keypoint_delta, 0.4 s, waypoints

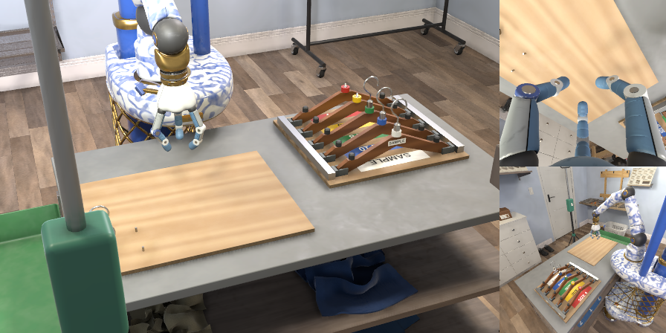R -174 756 1403, 1 100 1, 81 -1 59, 46, tips 0 -32 146, 27 15 146, -27 16 146. Base. Camera 921, -1 51 86, 100 2 0

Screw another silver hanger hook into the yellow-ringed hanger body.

R396511398505500498492501499t500500500i500499500m500501500 B500500500
